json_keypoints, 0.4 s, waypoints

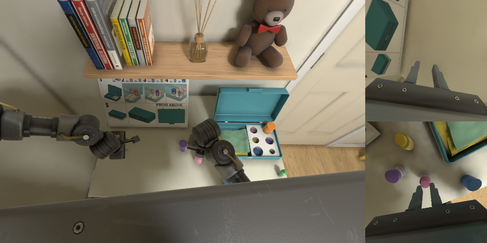R 355 -108 906, 0 0 -100, -38 -93 0, 20. L 436 221 886, 37 -4 -93, -93 7 -37, 32. Base. Head -6 60. Camera 116 -6 1619, 49 -5 -87, -10 -99 0
{"right": {"points": [355.4, -107.6, 1025.9, 362.8, -89.6, 905.8, 347.9, -126.2, 905.9]}, "left": {"points": [391.4, 226.0, 997.2, 411.4, 223.2, 876.0, 459.8, 219.7, 895.4]}, "base": [0.0, 0.0, 0.000], "head": [-0.101, 1.052]}

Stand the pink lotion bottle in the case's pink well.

{"right": {"points": [354.6, -105.9, 1021.0, 362.2, -87.8, 901.0, 347.2, -124.4, 901.0]}, "left": {"points": [391.4, 225.7, 997.2, 411.3, 222.9, 876.1, 459.8, 219.5, 895.4]}, "base": [0.1, 0.0, 0.000]}
